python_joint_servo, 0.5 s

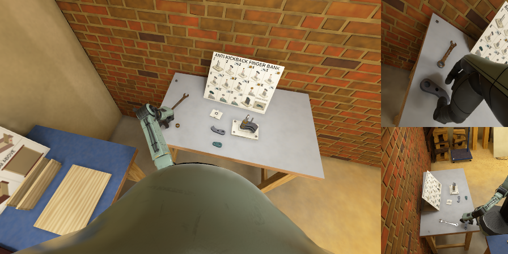R joints -27 21 78 -29 -79 58, 654 195 869, -3 3 -100, 86 -51 -4, 22, tips 22 26 128, 23 83 131, 8 52 90, -13 48 80. Torso joints 743. Base. Camera 99 4 1709, 53 3 -85, 5 -100 0
arm.servo_j([-0.467, 0.361, 1.357, -0.505, -1.385, 1.016])
arm.gripper.move(0.022)
arm.move_thumb(0.022, 0.026, 0.128)
arm.move_index(0.023, 0.083, 0.131)
arm.move_middle(0.008, 0.052, 0.090)
arm.move_ring(-0.013, 0.048, 0.080)
torso.move(0.743)
base.move(0.000, 0.000, 0.000)

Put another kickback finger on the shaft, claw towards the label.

arm.servo_j([-0.469, 0.362, 1.344, -0.510, -1.376, 1.024])
arm.gripper.move(0.019)
arm.move_thumb(0.022, 0.028, 0.128)
arm.move_index(0.023, 0.080, 0.130)
arm.move_middle(0.007, 0.052, 0.090)
arm.move_ring(-0.014, 0.048, 0.080)
